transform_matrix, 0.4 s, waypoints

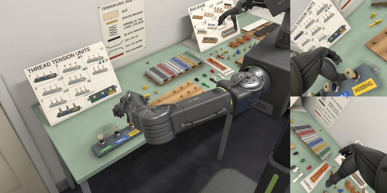R 441 -357 292, 0 0 -100, 100 0 0, 81, tips 13 -10 103, 18 89 104, 3 90 105, -11 90 102, -24 88 86. L 517 357 84, 0 0 -100, -100 8 0, 36, tips 11 -12 105, 20 -60 105, 6 -61 106, -8 -34 55, -18 -33 50. Base. Camera -156 874 933, 54 -53 -65, -72 -69 -4
right matrix: 0.000 1.000 -0.001 0.441 1.000 0.000 0.001 -0.357 0.001 -0.001 -1.000 0.292; gripper: 0.081; thumb: 0.013 -0.010 0.103; index: 0.018 0.089 0.104; middle: 0.003 0.090 0.105; ring: -0.011 0.090 0.102; little: -0.024 0.088 0.086
left matrix: -0.084 -0.996 -0.004 0.517 -0.996 0.084 -0.002 0.357 0.002 0.003 -1.000 0.084; gripper: 0.036; thumb: 0.011 -0.012 0.105; index: 0.020 -0.060 0.105; middle: 0.006 -0.061 0.106; ring: -0.008 -0.034 0.055; little: -0.018 -0.033 0.050
base: 0.000 0.000 0.000

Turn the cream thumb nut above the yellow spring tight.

right matrix: 0.000 1.000 -0.001 0.442 1.000 0.000 0.001 -0.358 0.001 -0.001 -1.000 0.291
left matrix: -0.018 -1.000 0.000 0.520 -1.000 0.018 0.003 0.332 -0.003 0.000 -1.000 0.084; gripper: 0.030; thumb: 0.012 -0.018 0.105; little: -0.018 -0.033 0.049
